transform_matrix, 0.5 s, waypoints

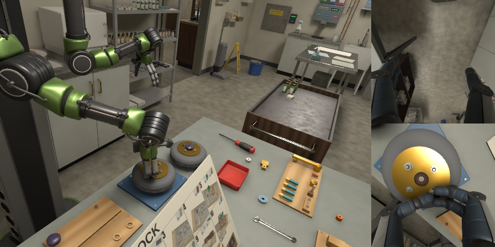R 534 64 74, 4 1 -100, 78 -63 3, 0, tips 0 -8 128, 12 10 131, -12 5 129. L 167 551 193, 4 13 -99, -98 17 -1, 126, tips 0 75 145, 12 -74 147, -12 -74 147. Base. Camera 879 -457 648, -35 79 -50, 88 46 12
right matrix: 0.625 0.780 0.044 0.534 0.780 -0.626 0.014 0.064 0.038 0.026 -0.999 0.074; gripper: 0.000; thumb: 0.000 -0.008 0.128; index: 0.012 0.010 0.131; middle: -0.012 0.005 0.129
left matrix: -0.169 -0.985 0.036 0.167 -0.976 0.173 0.133 0.551 -0.137 -0.012 -0.990 0.193; gripper: 0.126; thumb: 0.000 0.075 0.145; index: 0.012 -0.074 0.147; middle: -0.012 -0.074 0.147
base: 0.000 0.000 0.000

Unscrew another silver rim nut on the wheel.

right matrix: -0.591 0.802 0.086 0.541 0.807 0.588 0.055 0.065 -0.006 0.102 -0.995 0.075; thumb: 0.000 -0.003 0.126; index: 0.012 0.004 0.128; middle: -0.012 0.004 0.129
left matrix: -0.169 -0.985 0.036 0.167 -0.976 0.172 0.133 0.550 -0.137 -0.012 -0.991 0.193
